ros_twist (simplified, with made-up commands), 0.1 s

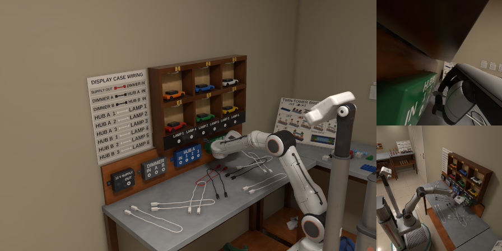R 794 -283 83, 47 -55 -68, -3 -79 62, 0, tips 24 52 154, 26 81 156, 9 64 89, -15 61 79, -31 59 72. Base. Camera -475 1135 835, 72 -62 -31, -66 -75 -4

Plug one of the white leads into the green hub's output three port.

twist: {linear: {x: 0.000, y: 0.000, z: 0.000}, angular: {x: 0.00, y: 0.00, z: 0.00}}
gripper: {position: 0.000}
thumb: {thumb_x: 0.000, thumb_y: 0.000, thumb_z: 0.000}
index: {index_x: 0.000, index_y: 0.000, index_z: 0.000}
middle: {middle_x: 0.000, middle_y: 0.000, middle_z: 0.000}
ring: {ring_x: 0.000, ring_y: 0.000, ring_z: 0.000}
little: {little_x: 0.000, little_y: 0.000, little_z: 0.000}
cmd_vel: {linear: {x: 0.000, y: 0.000}, angular: {z: 0.00}}
